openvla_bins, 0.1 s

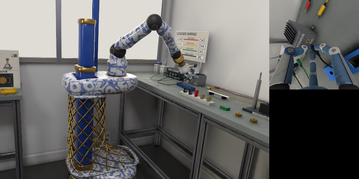R 426 -80 1679, 55 68 49, -70 69 -17, 13, tips 0 -19 146, 12 2 144, -12 1 144. Base. Camera 1190, 7 -97 -23

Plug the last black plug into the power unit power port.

131 130 130 128 128 128 0 128 128 128 128 128 128 128 128 128 128 128 128
